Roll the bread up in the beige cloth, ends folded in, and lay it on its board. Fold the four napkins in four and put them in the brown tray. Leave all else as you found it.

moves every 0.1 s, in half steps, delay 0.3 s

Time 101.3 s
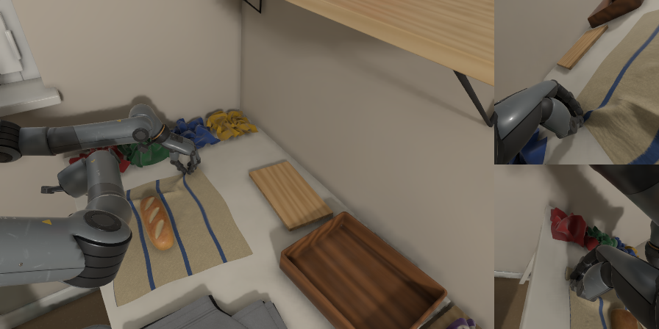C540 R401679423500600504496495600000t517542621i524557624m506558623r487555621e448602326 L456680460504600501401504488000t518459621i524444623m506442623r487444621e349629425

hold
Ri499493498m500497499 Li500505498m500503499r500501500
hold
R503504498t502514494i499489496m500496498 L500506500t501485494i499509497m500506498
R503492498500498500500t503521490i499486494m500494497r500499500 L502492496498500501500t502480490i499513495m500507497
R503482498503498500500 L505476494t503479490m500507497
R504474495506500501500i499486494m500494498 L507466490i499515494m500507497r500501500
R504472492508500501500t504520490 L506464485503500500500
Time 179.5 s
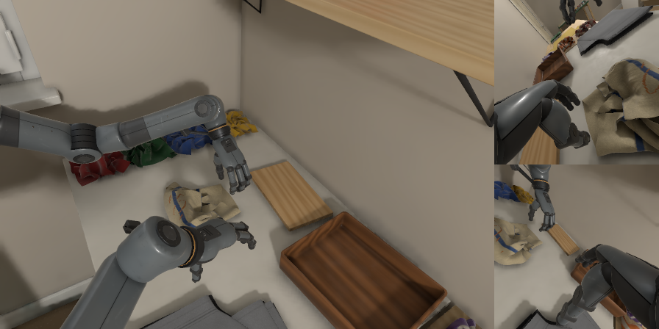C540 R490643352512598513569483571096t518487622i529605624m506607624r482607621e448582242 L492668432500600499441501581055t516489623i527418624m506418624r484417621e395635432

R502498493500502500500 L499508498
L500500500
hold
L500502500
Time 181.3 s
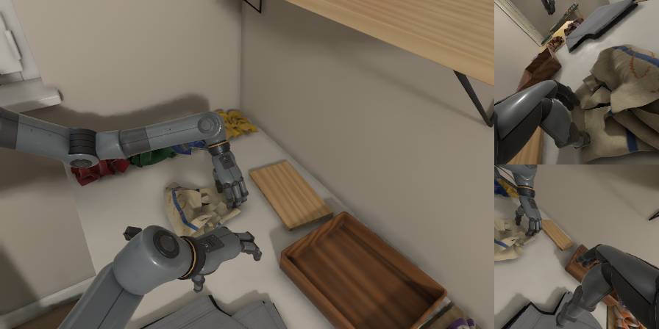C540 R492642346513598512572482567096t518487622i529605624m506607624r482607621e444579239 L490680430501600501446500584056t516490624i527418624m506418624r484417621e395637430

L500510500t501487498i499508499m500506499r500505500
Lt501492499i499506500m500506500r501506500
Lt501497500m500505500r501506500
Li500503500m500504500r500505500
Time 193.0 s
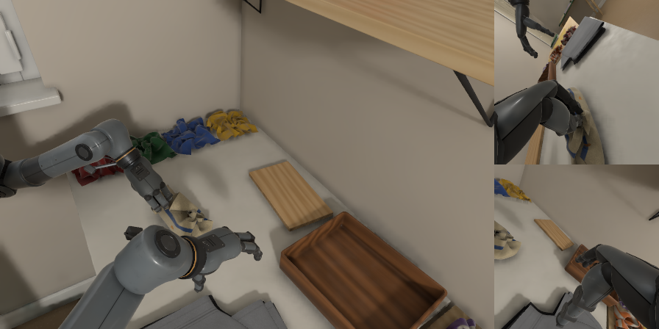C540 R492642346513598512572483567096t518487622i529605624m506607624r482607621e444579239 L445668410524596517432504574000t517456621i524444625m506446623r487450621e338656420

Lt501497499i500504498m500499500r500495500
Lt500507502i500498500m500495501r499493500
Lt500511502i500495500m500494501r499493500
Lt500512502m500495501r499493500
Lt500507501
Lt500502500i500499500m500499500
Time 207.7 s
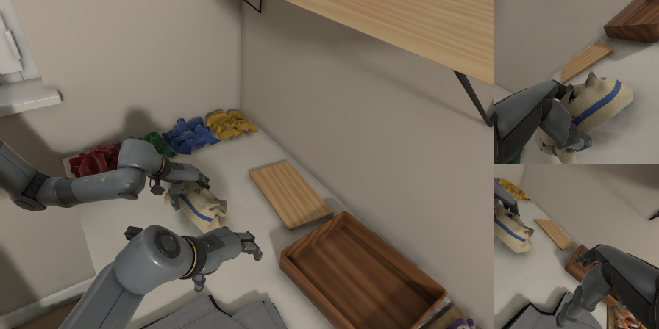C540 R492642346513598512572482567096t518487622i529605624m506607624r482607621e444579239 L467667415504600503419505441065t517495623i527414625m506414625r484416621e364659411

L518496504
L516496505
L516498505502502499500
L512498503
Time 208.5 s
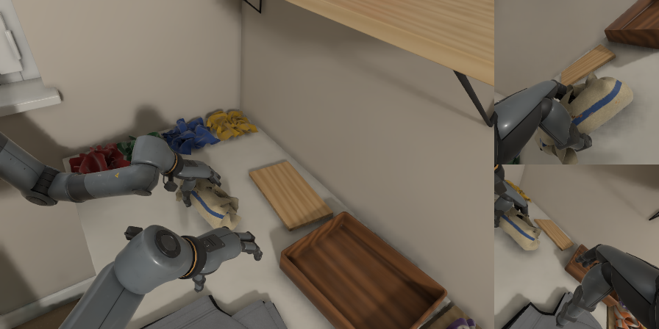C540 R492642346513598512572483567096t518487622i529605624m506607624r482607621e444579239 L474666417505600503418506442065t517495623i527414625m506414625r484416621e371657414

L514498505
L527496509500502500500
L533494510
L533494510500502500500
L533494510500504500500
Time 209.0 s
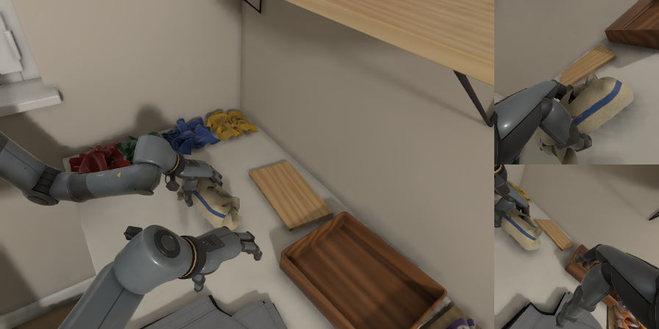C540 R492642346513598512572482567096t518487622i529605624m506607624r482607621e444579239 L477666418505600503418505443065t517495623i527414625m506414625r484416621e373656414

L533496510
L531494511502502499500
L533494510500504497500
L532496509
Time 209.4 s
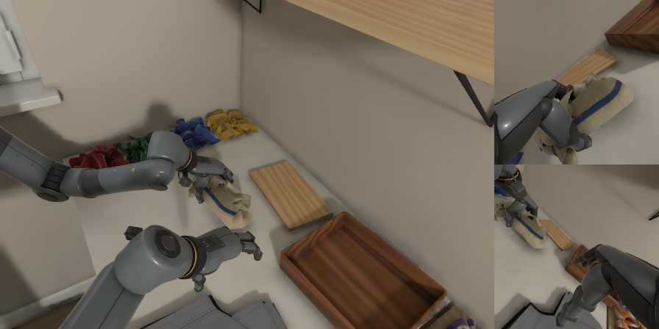C540 R492642346513598512572482567096t518487622i529605624m506607624r482607621e444579239 L484665420504600503417505445065t517495623i527414625m506414625r484416621e379653415

L533496510
L533494510502502499500
L532494509502504499500e521480521
L530494510e523478523
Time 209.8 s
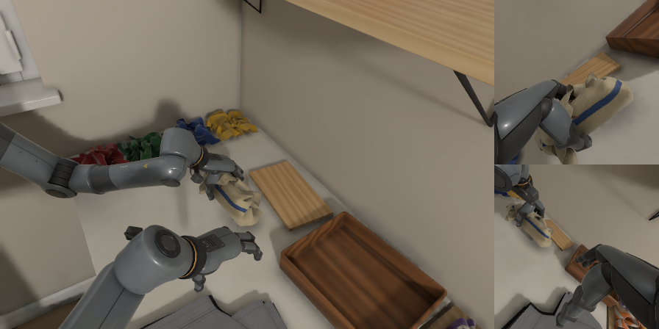C540 R492642346513598512572483567096t518487622i529605624m506607624r482607621e444579239 L491664422505600503416506446065t517495623i527414625m506414625r484416621e383651416

L531496511500502500500
L533496510499504498500
L533496510
L533496510502502499500
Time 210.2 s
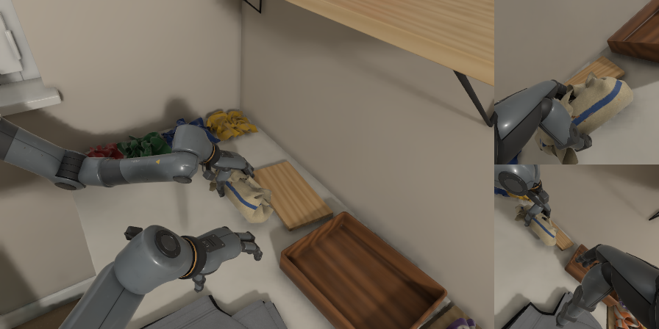C540 R492642346513598512572482567096t518487622i529605624m506607624r482607621e444579239 L498663424505600504415506448065t517495623i527414625m506414625r484416621e389647419

L533498510502502499500e524478512
L532500509e523476513
L531498511499502498500
L531498511499504498500
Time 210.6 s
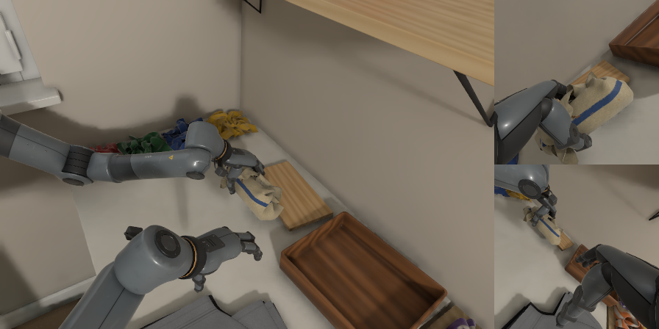C540 R492642346513598512572483567096t518487622i529605624m506607624r482607621e444579239 L505663427506600504414507450065t517495623i527414625m506414625r484416621e394643420

L533500510
L533500510502502499500
L532498509502502499500
L532498509
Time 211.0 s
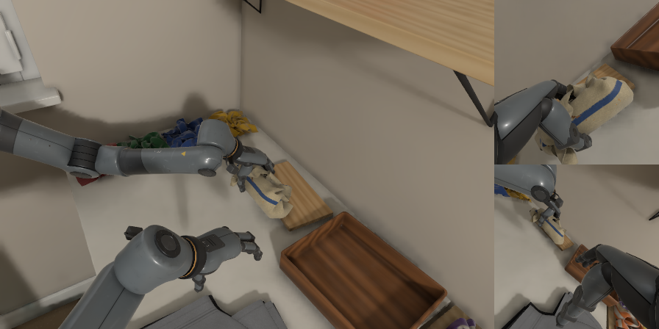C540 R492642346513598512572482567096t518487622i529605624m506607624r482607621e444579239 L512663429506600503413507452065t517495623i527414625m506414625r484416621e400638421

L533500510500502497500
L533500510e524470505
L533500510500502500500e524462509
L531498511500502500500
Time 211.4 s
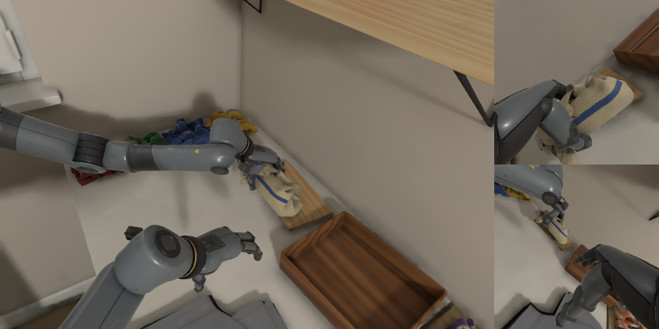C540 R492642346513598512572483567096t518487622i529605624m506607624r482607621e444579239 L520663431506600504412507453065t517495623i527414625m506414625r484416621e405633420

L531500511500502497500
L532502509500504497500
L532502509
L533502510500502500500
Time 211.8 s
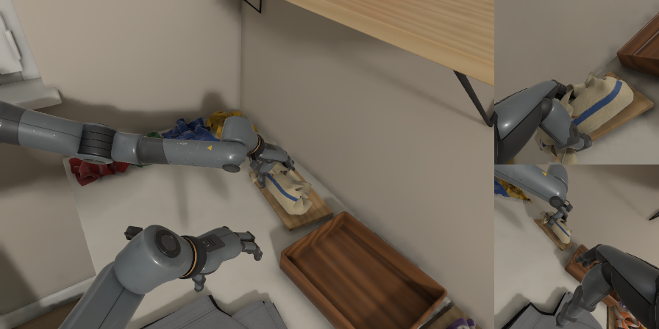C540 R492642347513598512572483567096t518487622i529605624m506607624r482607621e444579239 L527664433507600504411508454065t517495623i527414625m506414625r484416621e411626420

L532504509500502500500
L519502505502502499500
hold
hold
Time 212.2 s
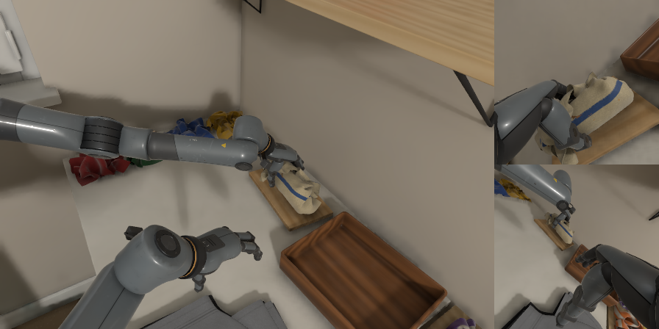C540 R492642346513598512572483567096t518487622i529605624m506607624r482607621e444579239 L534665436507600503410508456065t517495623i527414625m506414625r484416621e418617415

hold
L498498501
hold
L498500501
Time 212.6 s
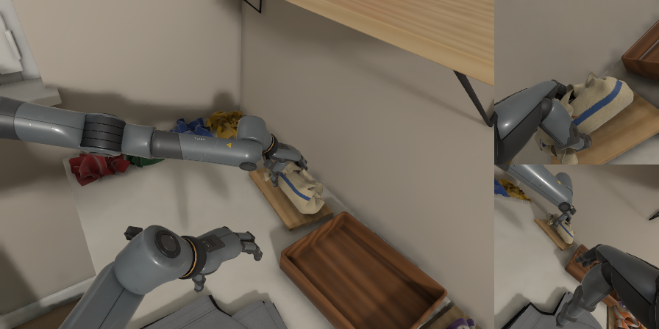C540 R492642346513598512572483567096t518487622i529605624m506607624r482607621e444579239 L536665436507600504410508457065t517495623i527414625m506414625r484416621e421613412

L498502504
L496502508499500498500
L496502508
L498502507
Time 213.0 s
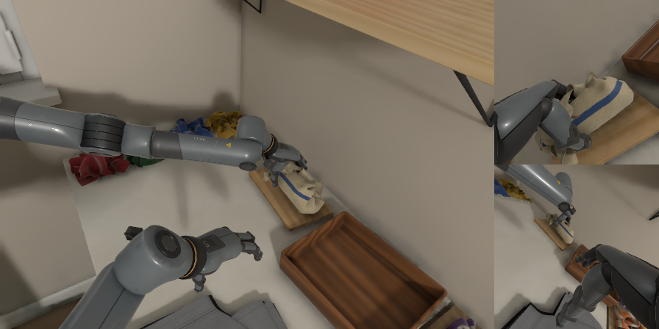C540 R492642346513598512572483567096t518487622i529605624m506607624r482607621e444579239 L536665436507600504410508457065t517495623i527414625m506414625r484416621e421613412

hold
hold
hold
hold
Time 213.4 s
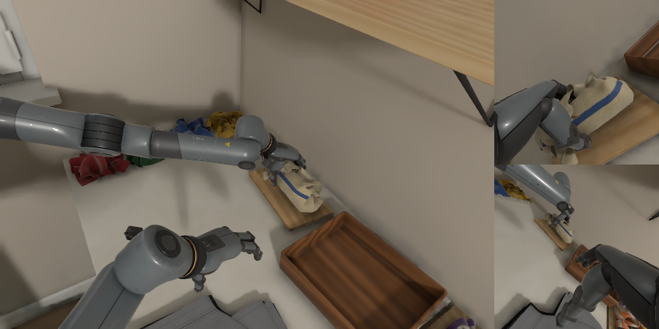C540 R492642346513598512572483567096t518487622i529605624m506607624r482607621e444579239 L535666438508600503410509457065t517495623i527414625m506414625r484416621e420614413

hold
L497500500
hold
R500502500 L498502501
R500504500 L501502502
R499506498e501502502 L502504499e501504502
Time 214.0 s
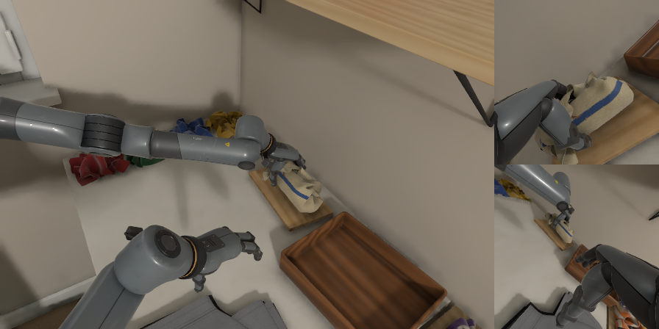C540 R492642346513598512572483567096t518487622i529605624m506607624r482607621e444579239 L535666437508600503410509457065t517495623i527414625m506414625r484416621e420614414

R499506498 L500504497e500510503
R500506500 L498506501e498510501
R498506501 L498506501e500508500
R498508501 L498508501e500508500
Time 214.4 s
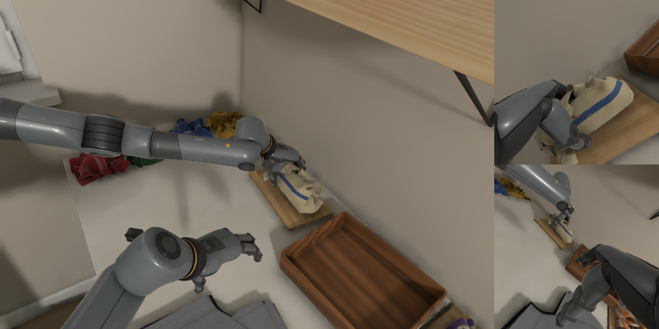C540 R492644346513598512572483567096t518487622i529605624m506607624r482607621e444580239 L535667437508600504410509457065t517495623i527414625m506414625r484416621e420614413

R500508500 L500508500e500510500
R500508500 L500508500e500510500
R500508500 L500508500e500510500
R500508500 L500508500e500510500
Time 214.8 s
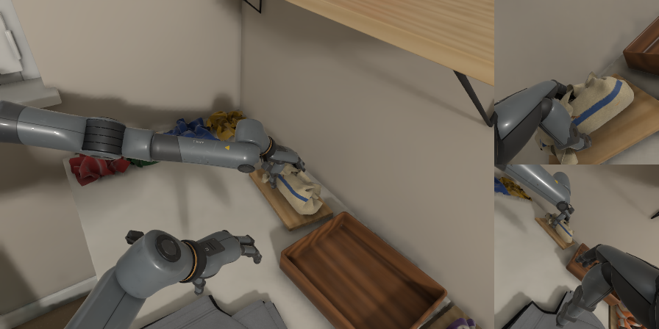C540 R492645346513598512572483567096t518487622i529605624m506607624r482607621e444581239 L535669438508600503410509457065t517495623i527414625m506414625r484416621e420617414

R500508500 L499508498e500510500
R500508500 L499508498e498510501
R499510498 L500508500e500508500
R497510500 L500508500e500508500
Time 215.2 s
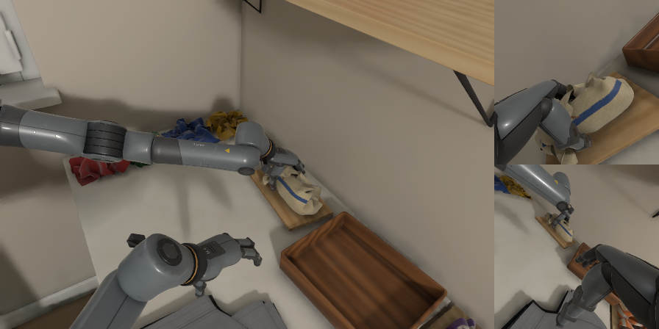C540 R492647346513598512572483567096t518487622i529605624m506607624r482607621e444583239 L535671438508600503410509457065t517495623i527414625m506414625r484416621e420619414

R498508501 L500504500e500508500
R500506500 L498504501e498506501
R500504500 L500506500e499504498
R500504500 L500504500e500504500
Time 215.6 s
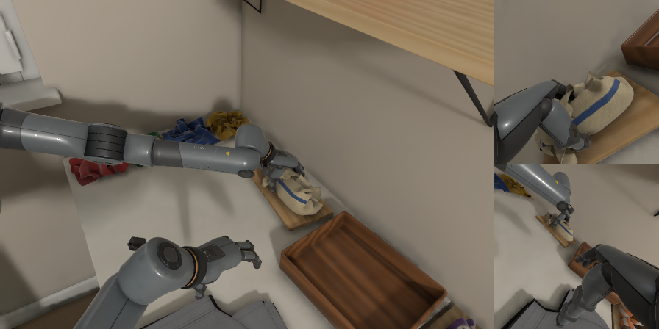C540 R492649346513598512572483567096t518487622i529605624m506607624r482607621e444585239 L535673437508600503410509457065t517495623i527414625m506414625r484416621e420621414

L500502500
R500502500 L500502500
hold
hold
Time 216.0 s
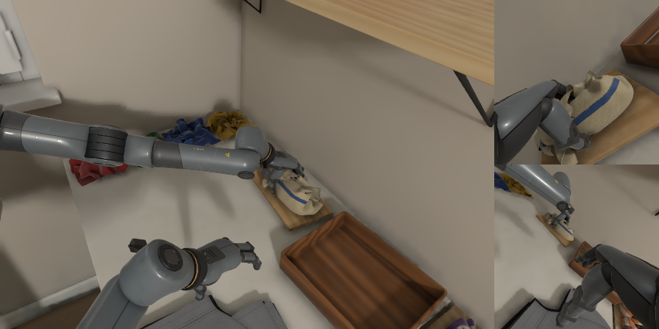C540 R492650346513598512572483567096t518487622i529605624m506607624r482607621e444587239 L535674438508600503410509457065t517495623i527414625m506414625r484416622e420622414

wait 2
Lt501488500
L498498501t500493500i500503500m500500499r500499500
Lt500503501i501494500m500493500r499491500
Lt500511500i501487500m500485500r499485499
Lt501518498i502481498m500481500r498482499
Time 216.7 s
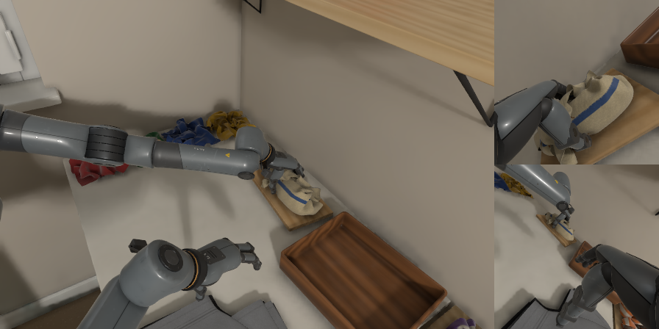C540 R492651346513598512572483567096t518487622i529605624m506607624r482607621e444587239 L535674438508600503410509457065t517495623i527414625m506414625r484416622e420622413

Lt501516497i501486498r499489500
Lt500508498r499494500
Li500499500r500496500
Lm500499500
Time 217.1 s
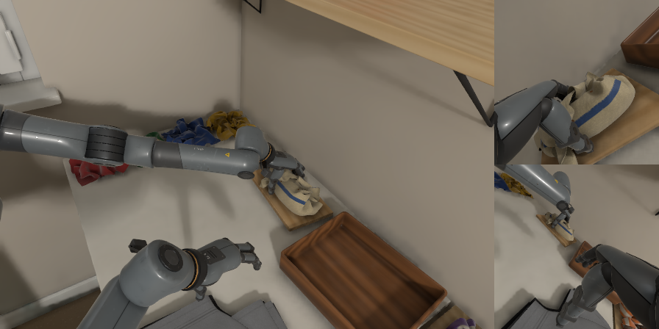C540 R492651346513598512572483567096t518487622i529605624m506607624r482607621e444587239 L535674438508600503410509457089t517505624i528400625m506400625r483402621e420622414

hold
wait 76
R500496500 L500496500
R500488500e500490500 L500490500e500492500
R499478498e500478500 L500478500e500480500
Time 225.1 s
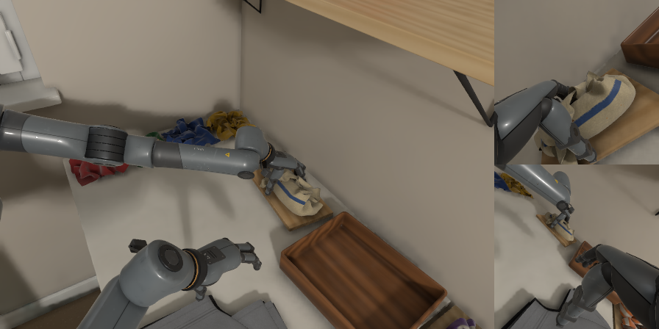C540 R492651346513598512572483567096t518487622i529605624m506607624r482607621e444587239 L535674438508600503410509457096t517513622i529394623m506393625r482393621e420622414

R497468500e500468500 L499468498e500468500
R497460500e501460502 L499458498e498460501
R500452500e500456500 L498452501e500458503
R500448500e500454500 L500448500e498460504
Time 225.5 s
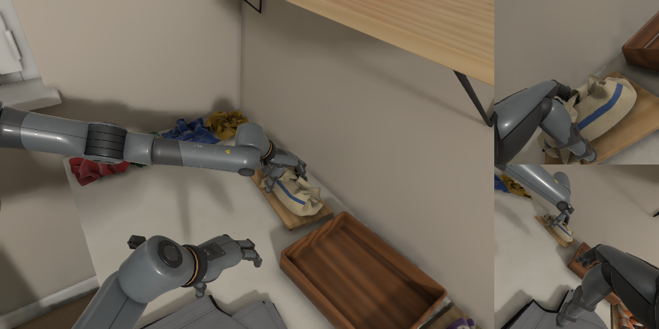C540 R492647346513598512572483567096t518487622i529605624m506607624r482607621e444585239 L535671438508600503410509457096t517513622i529394623m506393625r482393621e420620414

R500456500e500458500 L500456500e498462501
R500460500e500462500 L500460500e500462500
R500464500e501464502 L500464500e500462500
R500462500e500462500 L500462500e500462500
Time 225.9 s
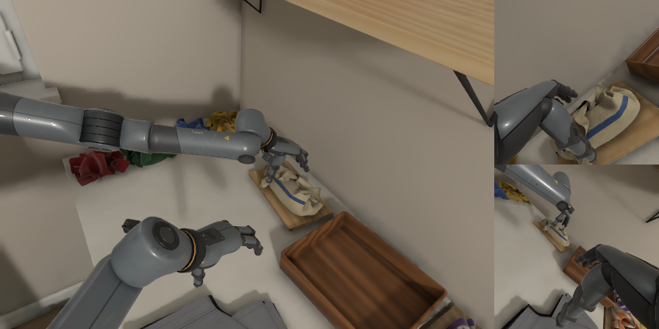C540 R492637346513598512572482567096t518487622i529605624m506607624r482607621e444575239 L535660438508600503410509457096t517513622i529394623m506393625r482393621e420611415

R500462500e500462500 L499462498e500462500
R500458500e500460500 L499460498e500460500
R498460501e501460502 L500460500e500460500
R500464500e501462502 L500462500e500462500
